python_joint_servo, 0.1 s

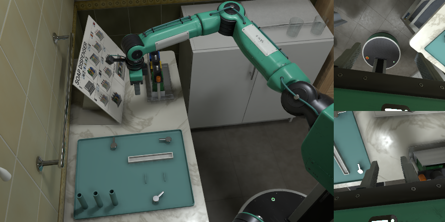R joints 45 101 -50 87 97 -86 16, 400 -740 195, 0 -1 -100, -46 -89 1, 45. L joints 104 13 -80 84 -78 104 -107, 578 -17 360, 0 0 -100, 0 -100 0, 110. Torso joints 638. Base. Camera 793 47 1175, -34 -50 -79, -83 56 0
right.servo_j([0.789, 1.757, -0.871, 1.523, 1.696, -1.497, 0.285])
right.gripper.move(0.045)
left.servo_j([1.812, 0.230, -1.396, 1.458, -1.358, 1.820, -1.865])
left.gripper.move(0.110)
torso.move(0.638)
base.move(0.000, 0.000, 0.000)

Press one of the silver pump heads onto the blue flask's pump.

right.servo_j([0.788, 1.676, -0.828, 1.507, 1.637, -1.523, 0.081])
right.gripper.move(0.046)
left.servo_j([1.812, 0.230, -1.396, 1.459, -1.358, 1.820, -1.864])
